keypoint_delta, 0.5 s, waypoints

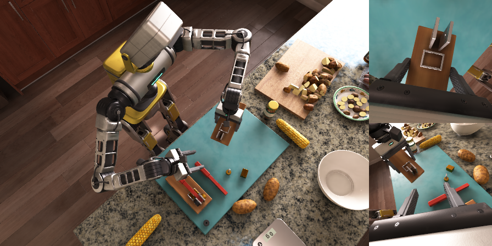R 9 1004 328, 74 57 36, 43 0 -90, 60. L 152 1090 525, -2 99 -11, -88 4 47, 90. Base. Camera 1191, -4 90 44, 100 4 0

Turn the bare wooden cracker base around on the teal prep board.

R500501499500499501500500501 L453532505557493376551479544 B500501500
